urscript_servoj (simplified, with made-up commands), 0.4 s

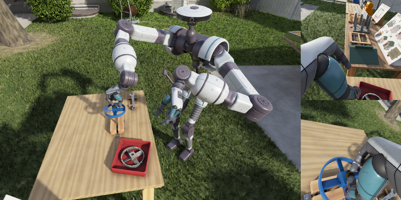R joints 131 10 -118 84 88 -95 139, 778 0 1066, 1 2 -100, 33 -94 -1, 4, tips 24 39 133, 27 72 136, 9 56 78. L joints 76 64 -44 127 33 -102 128, 701 367 1176, 61 -19 -77, -29 -96 1, 34, tips 22 -21 153, 21 -95 154, 9 -54 93. Torso joints 491. Base. Camera 1174 859 1786, -51 -63 -59, -78 62 1
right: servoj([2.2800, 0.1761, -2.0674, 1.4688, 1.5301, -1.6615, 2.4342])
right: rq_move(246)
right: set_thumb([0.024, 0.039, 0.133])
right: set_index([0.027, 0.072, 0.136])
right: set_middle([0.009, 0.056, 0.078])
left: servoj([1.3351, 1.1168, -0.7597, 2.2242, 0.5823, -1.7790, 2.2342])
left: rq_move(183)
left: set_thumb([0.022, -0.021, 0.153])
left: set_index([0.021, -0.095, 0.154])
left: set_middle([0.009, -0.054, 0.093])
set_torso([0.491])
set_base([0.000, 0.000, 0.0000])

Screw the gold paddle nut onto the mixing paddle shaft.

right: servoj([2.2413, 0.1246, -2.0511, 1.3474, 1.6258, -1.7771, 2.5818])
right: rq_move(255)
right: set_thumb([0.026, 0.049, 0.129])
right: set_index([0.028, 0.063, 0.131])
left: servoj([1.3341, 1.1171, -0.7593, 2.2217, 0.5832, -1.7753, 2.2330])
left: rq_move(182)
left: set_index([0.022, -0.095, 0.154])
set_base([0.000, 0.000, -0.0001])
